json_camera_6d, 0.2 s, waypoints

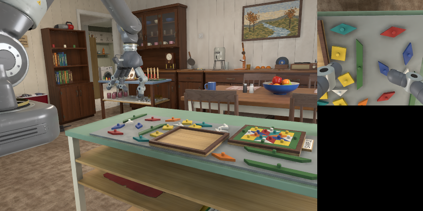R -122 -68 1087, 1 98 21, -78 -12 61, 71, tips 0 -58 176, 30 119 162, 0 36 165, -30 119 162. Base. Camera 357, -4 -98 -19
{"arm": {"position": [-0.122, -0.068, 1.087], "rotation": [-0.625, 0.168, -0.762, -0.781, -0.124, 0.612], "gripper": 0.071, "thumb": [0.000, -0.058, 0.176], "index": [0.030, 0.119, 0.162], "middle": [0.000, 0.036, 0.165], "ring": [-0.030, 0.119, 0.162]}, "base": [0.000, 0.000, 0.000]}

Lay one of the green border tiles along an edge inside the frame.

{"arm": {"position": [-0.175, -0.041, 1.180], "rotation": [-0.609, 0.178, -0.773, -0.793, -0.137, 0.593], "gripper": 0.041, "thumb": [0.000, -0.040, 0.163], "index": [0.030, 0.124, 0.157], "middle": [0.000, 0.024, 0.160], "ring": [-0.030, 0.124, 0.157]}, "base": [0.000, 0.000, 0.000]}
